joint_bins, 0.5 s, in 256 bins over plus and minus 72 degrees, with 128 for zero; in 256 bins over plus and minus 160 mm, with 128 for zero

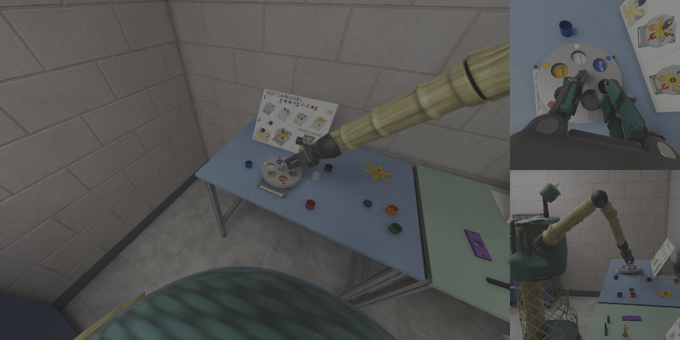R joints 130 12 30 113 33 4 97, 742 61 919, 36 50 -79, 81 -58 0, 38. Torso joints 615. Camera 127 27 1465, 66 24 -71, 34 -94 0

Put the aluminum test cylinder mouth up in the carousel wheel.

122 130 130 127 126 132 126 58 128
